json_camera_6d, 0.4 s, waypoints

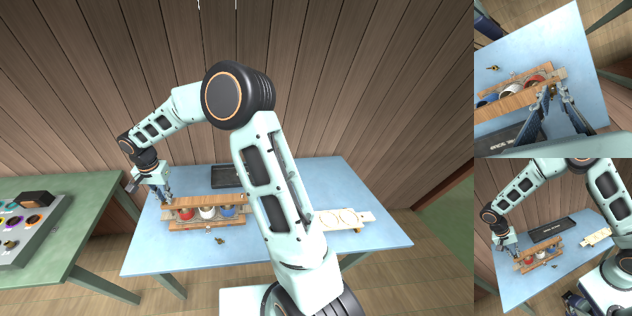R -278 158 655, 0 74 67, -100 -3 4, 18. Base. Camera 717, 0 -74 -67
{"arm": {"position": [-0.278, 0.158, 0.655], "rotation": [-0.048, 0.671, -0.740, -0.999, -0.030, 0.038], "gripper": 0.018}, "base": [0.000, 0.000, 0.000]}

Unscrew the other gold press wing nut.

{"arm": {"position": [-0.278, 0.158, 0.656], "rotation": [-0.047, 0.671, -0.740, -0.999, -0.029, 0.037], "gripper": 0.030}, "base": [0.000, 0.000, 0.000]}
